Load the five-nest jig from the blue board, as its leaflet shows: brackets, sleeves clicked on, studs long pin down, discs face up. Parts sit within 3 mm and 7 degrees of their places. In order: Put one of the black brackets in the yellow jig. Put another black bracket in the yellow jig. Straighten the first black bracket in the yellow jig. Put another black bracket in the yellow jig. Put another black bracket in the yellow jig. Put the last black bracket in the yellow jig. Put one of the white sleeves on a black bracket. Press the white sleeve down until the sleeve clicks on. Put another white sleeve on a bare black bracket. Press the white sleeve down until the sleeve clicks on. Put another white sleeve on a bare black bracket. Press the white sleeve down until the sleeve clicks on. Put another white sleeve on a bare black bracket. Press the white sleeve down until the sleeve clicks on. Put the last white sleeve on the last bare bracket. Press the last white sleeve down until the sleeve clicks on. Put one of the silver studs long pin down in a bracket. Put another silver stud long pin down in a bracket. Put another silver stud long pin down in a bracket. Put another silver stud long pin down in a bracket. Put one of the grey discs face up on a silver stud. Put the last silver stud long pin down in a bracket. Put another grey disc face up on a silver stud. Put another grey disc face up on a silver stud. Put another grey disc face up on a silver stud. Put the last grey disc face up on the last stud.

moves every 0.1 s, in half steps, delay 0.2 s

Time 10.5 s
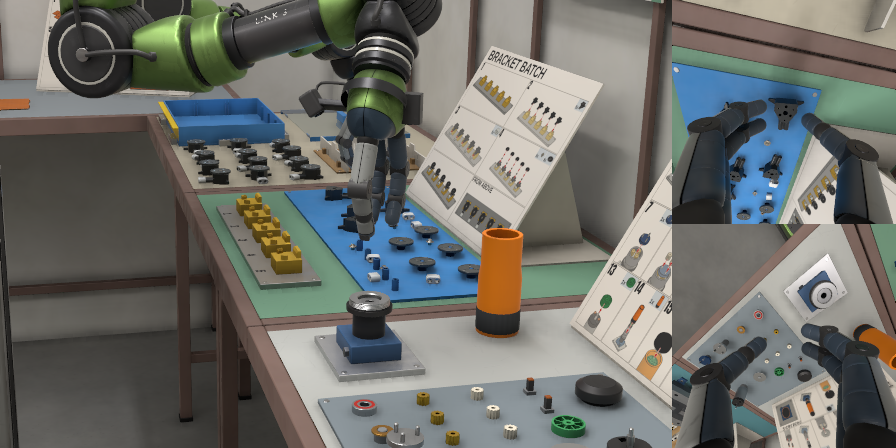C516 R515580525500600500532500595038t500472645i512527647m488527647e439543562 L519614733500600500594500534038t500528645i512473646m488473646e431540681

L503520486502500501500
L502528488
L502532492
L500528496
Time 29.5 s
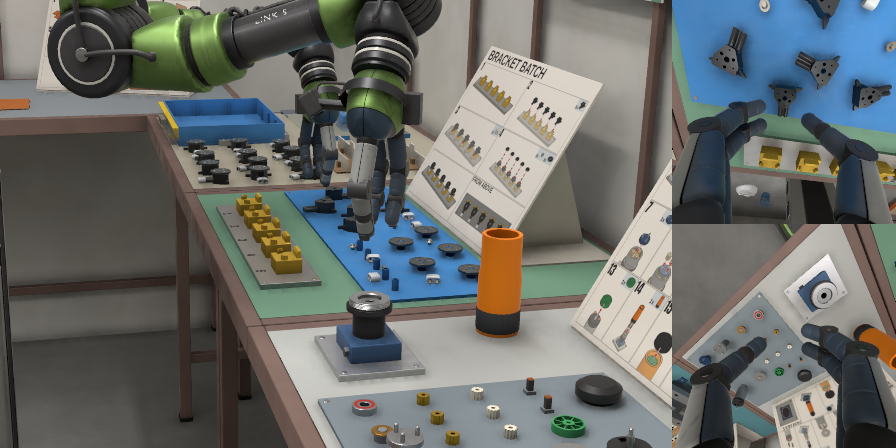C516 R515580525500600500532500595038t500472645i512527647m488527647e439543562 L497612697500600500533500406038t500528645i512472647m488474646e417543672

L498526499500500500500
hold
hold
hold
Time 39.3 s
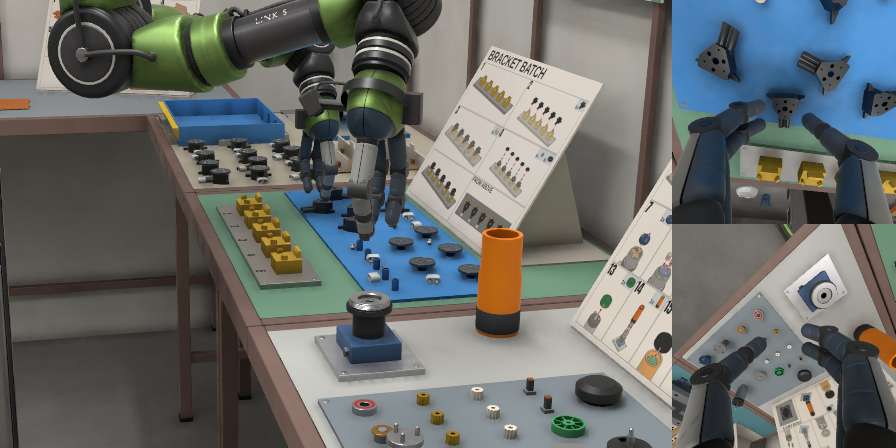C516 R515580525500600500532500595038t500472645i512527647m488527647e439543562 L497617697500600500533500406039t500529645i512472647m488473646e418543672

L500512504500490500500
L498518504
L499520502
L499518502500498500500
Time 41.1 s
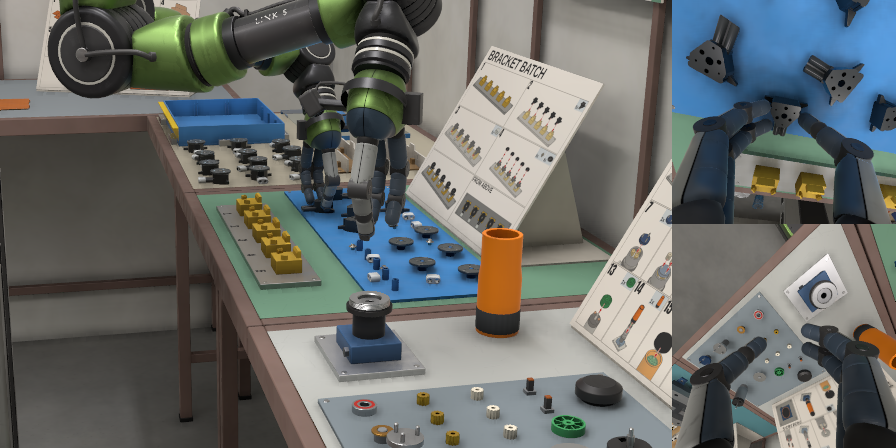C516 R515580525500600500532500595038t500472645i512527647m488527647e439543562 L498621698500600500538500408029t500525646i512477647m488481646e419543673

Lt500496500i500502500
Lt500498499i500503499
Lt500492497i500507498m500504498
Lt500489496i500511497m500507497
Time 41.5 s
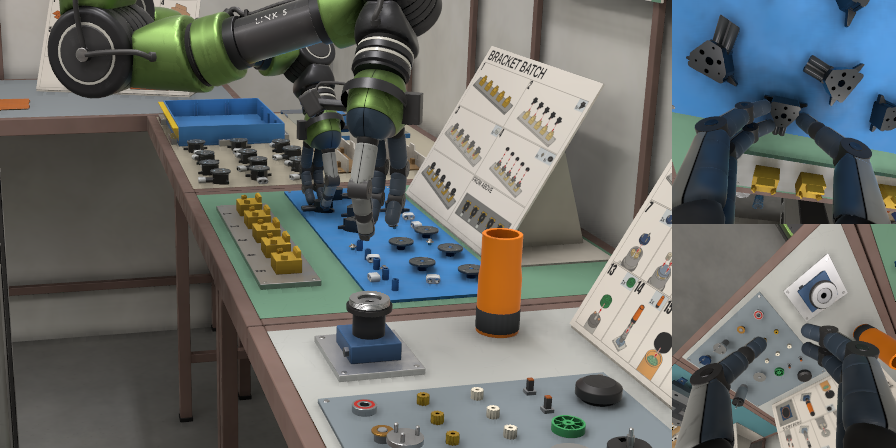C516 R515580525500600500532500595038t500472645i512527647m488527647e439543562 L498621698500600500538500408023t500522645i512478647m488484646e419543673

hold
L497492501t500490497i500512496m500506498
L497482501t500494498i500509497m500503499
L492464498
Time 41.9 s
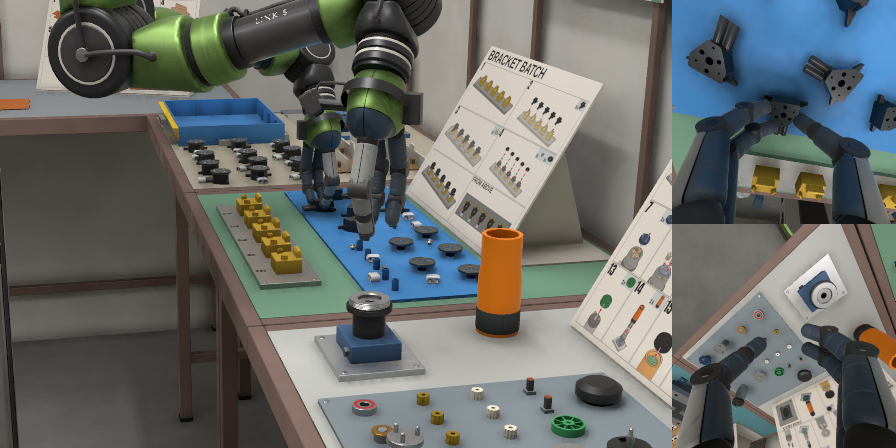C516 R515580525500600500532500595038t500472645i512527647m488527647e439543562 L498621698500600500538500408019t500519644i512478647m488487645e419543673

L480442494498502499500t500495499i500510497m500502500
L459434488498504499500
L431440480500508500500
L405456471500512500500t500492498i500510497
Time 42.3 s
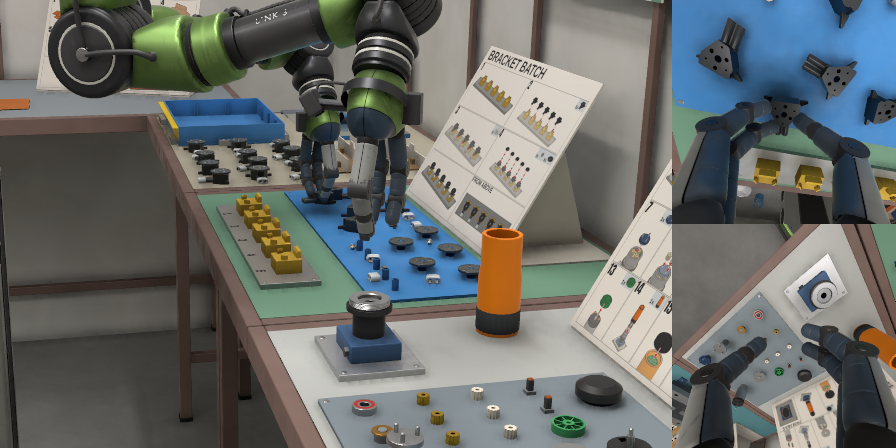C516 R515580525500600500532500595038t500472645i512527647m488527647e439543562 L496615697500600500538500407019t500519644i512479646m488487645e415543671

L382474466500514500500t500491497i500511497m500503499
L379490465500516500500t500490496i500512496m500504498
L393498467500514500500
L419506474t500490497i500513496m500505498
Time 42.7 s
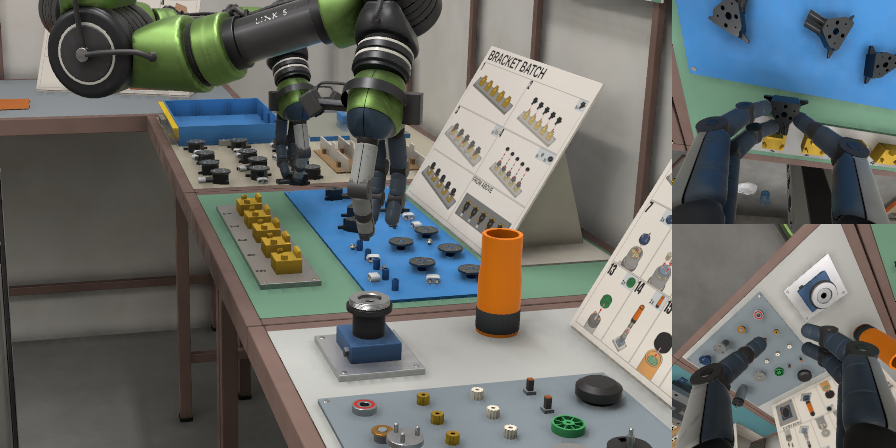C516 R515580525500600500532500595038t500472645i512527647m488527647e439543562 L482609693501600500532499405018t500519645i512479647m488488645e402542662

L447514484499506502500t500492498i500512497m500504499
L471516492t500494499i500511497m500502500
hold
Lt500493498i500510497
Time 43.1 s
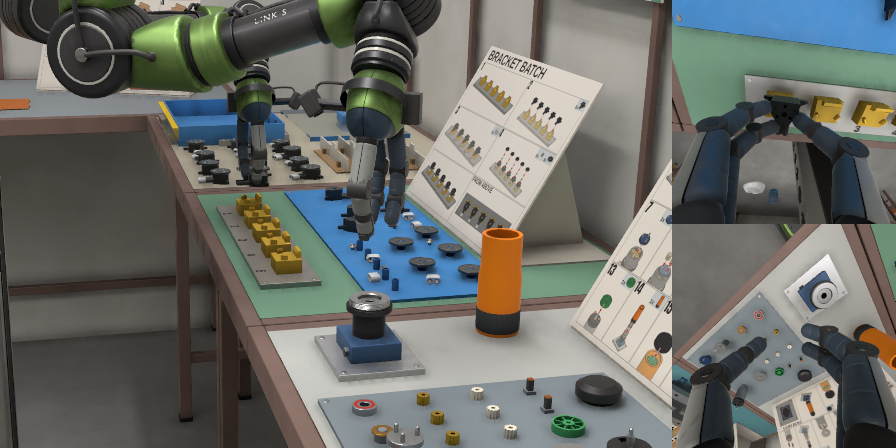C516 R515580525500600500532500595038t500472645i512527647m488527647e439543562 L469610689501600499527499404018t500518645i512479647m488488645e395541657

hold
hold
hold
hold
hold
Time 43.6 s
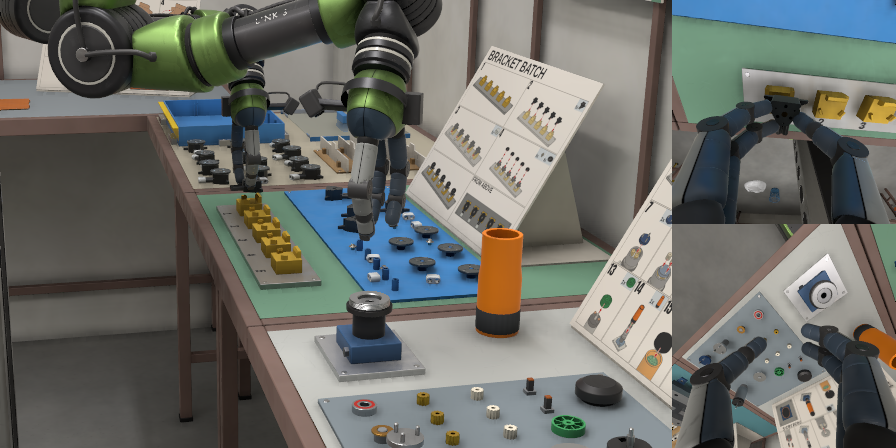C516 R515580525500600500532500595038t500472645i512527647m488527647e439543562 L468611689500600499526499404018t500519645i512479647m488488645e395541656

L499486502
L501472503
L513460505
L529458508500498500500
L562474516502496501500
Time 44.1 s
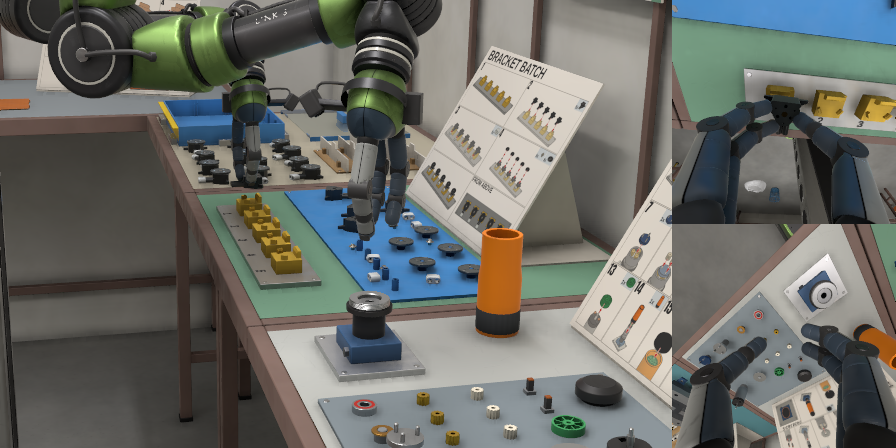C516 R515580525500600500532500595038t500472645i512527647m488527647e439543562 L469608689500600499527499404018t500519645i512479647m488488645e395541656

L591496524502494501500
L614520532500492500500
L624538535501492498500
L608556531501492498500t500491497i500511497m500503499
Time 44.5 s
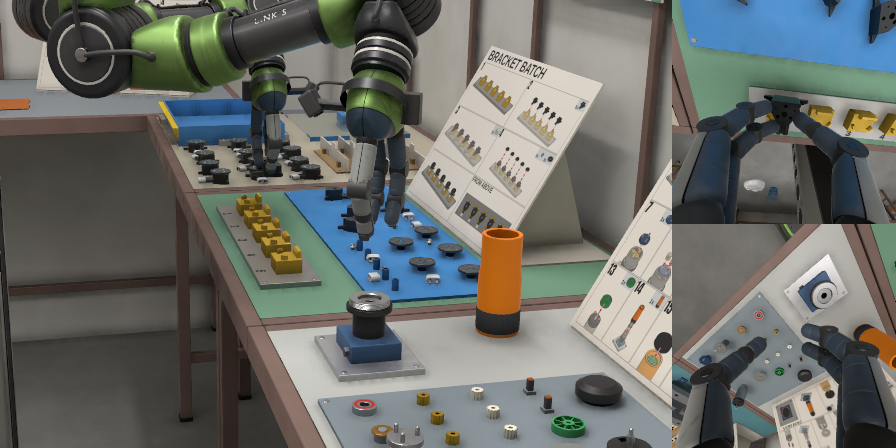C516 R515580525500600500532500595038t500472645i512527647m488527647e439543562 L481606692499600500529500404018t500519645i512479647m488488645e403542664

L583566522501494498500t500490496i500512496
L549562514t500489496i500513496m500505498
L524548506
L508528502
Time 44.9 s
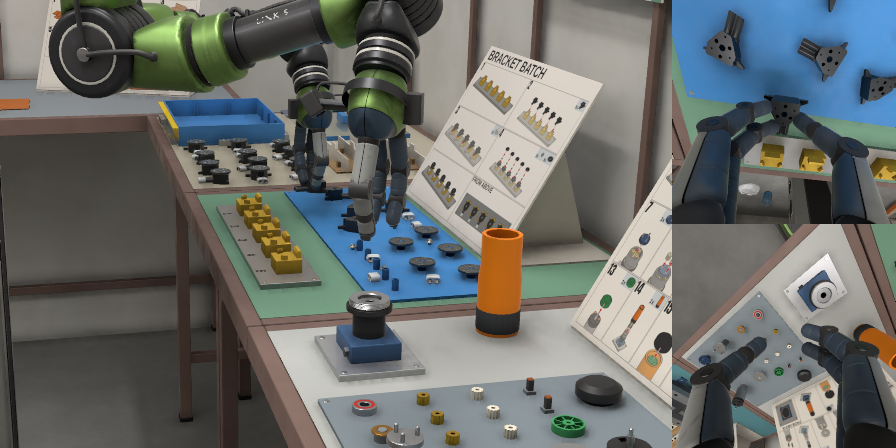C516 R515580525500600500532500595038t500472645i512527647m488527647e439543562 L496615697499600500533500405018t500518645i512479647m488488645e417543672

L500514500t500492497i500512496m500503499
Lt500494498i500511496m500501499
hold
hold
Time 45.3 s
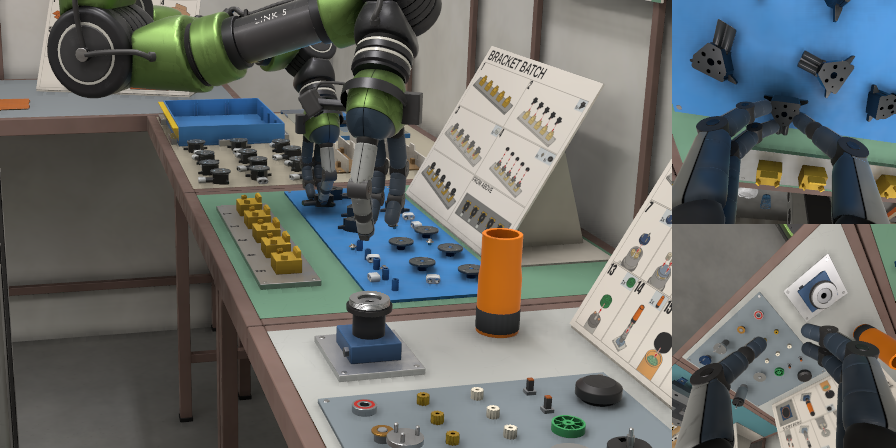C516 R515580525500600500532500595038t500472645i512527647m488527647e439543562 L497619697500600500533500406018t500519645i512479647m488488645e418543673

Li500510497m500502500
hold
L498502499
L498506499500498500500
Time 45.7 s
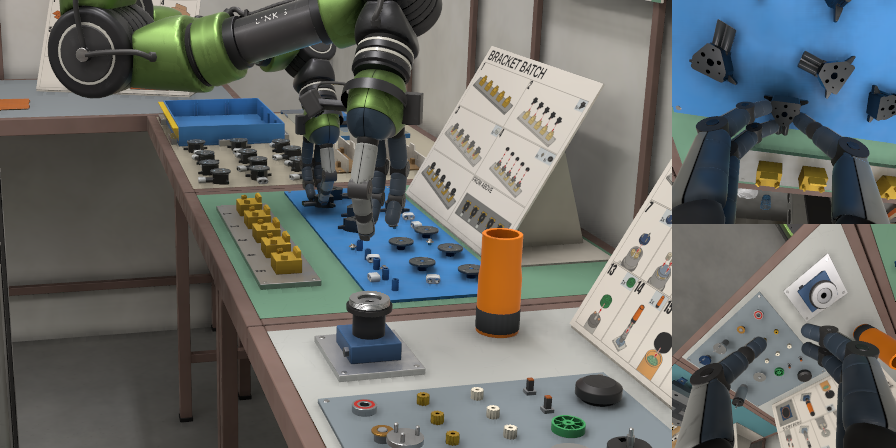C516 R515580525500600500532500595038t500472645i512527647m488527647e439543562 L497619697500600500533500406018t500519645i512479647m488488645e418543672

L498510499
L498512499
L498510499
hold
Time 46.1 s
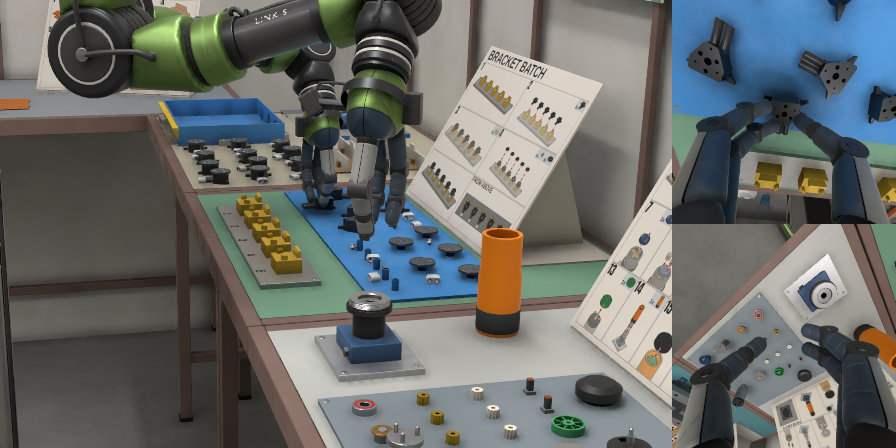C516 R515580525500600500532500595038t500472645i512527647m488527647e439543562 L497621697500600500534500406018t500519645i512479647m488488646e419543673

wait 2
Lt500494498i500509497
Lt500497499i500504499m500501500
L498496499t500501500i500499500m500499500
Lt500502500i500498500m500498500
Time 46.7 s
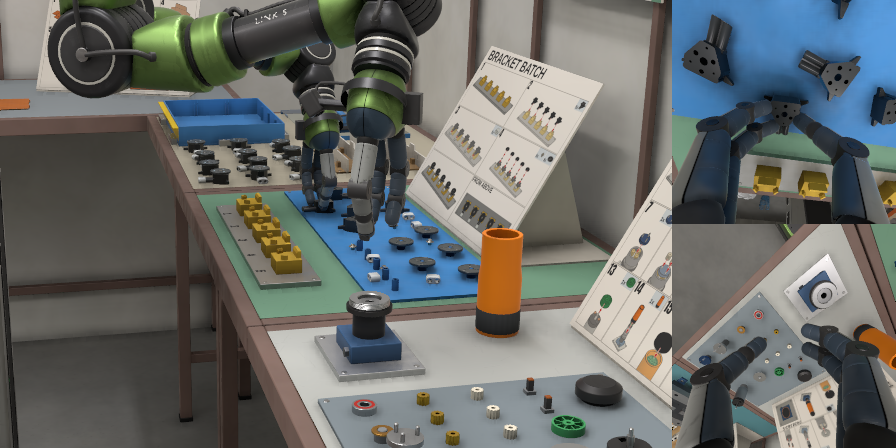C516 R515580525500600500532500595038t500472645i512527647m488527647e439543562 L497621697500600500534500406018t500519645i512479647m488488646e419543673

L497492501t500503500i500497500m500497500
L497484501t500504500i500497500m500496500
L497460501t500507501i500494500m500488501
L498440499i500497500m500488501
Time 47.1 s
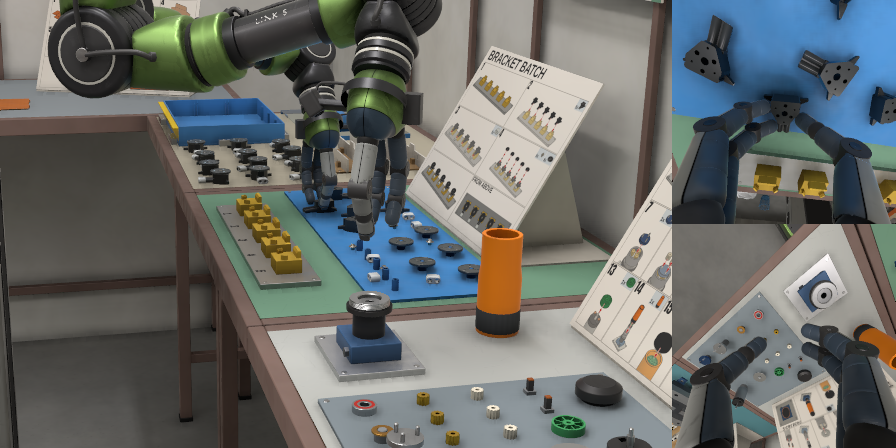C516 R515580525500600500532500595038t500472645i512527647m488527647e439543562 L497620697500600500534500406025t500522645i512476647m488485646e418543673

L500434500
L498448499t500502500
L498484499500502500500m500498500
L498518499
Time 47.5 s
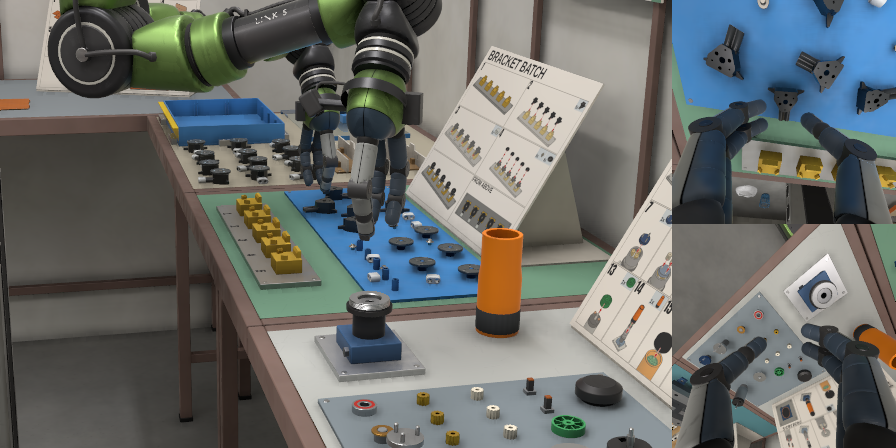C516 R515580525500600500532500595038t500472645i512527647m488527647e439543562 L497611697500600500534500406038t500528646i512473647m488474647e417543672

L499536502
L499536502
L497524501
hold
